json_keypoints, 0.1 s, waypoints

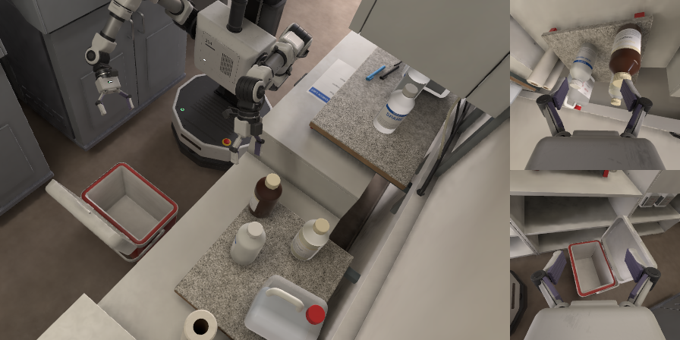R 646 -73 712, 37 82 -44, 93 -29 23, 96. L 604 459 916, 34 40 -85, -93 30 -23, 86. Camera 1252 715 1917, -52 -17 -83, -58 79 20
{"right": {"points": [601.6, -170.9, 765.2, 591.9, -55.9, 698.4, 699.5, -89.6, 725.5]}, "left": {"points": [563.2, 411.5, 1018.3, 554.9, 474.9, 903.7, 653.3, 443.0, 928.2]}}

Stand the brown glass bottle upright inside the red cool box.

{"right": {"points": [600.9, -171.3, 765.9, 591.3, -56.4, 699.1, 698.9, -90.2, 726.2]}, "left": {"points": [535.2, 455.0, 1014.2, 517.2, 534.4, 911.3, 614.7, 492.4, 916.7]}}
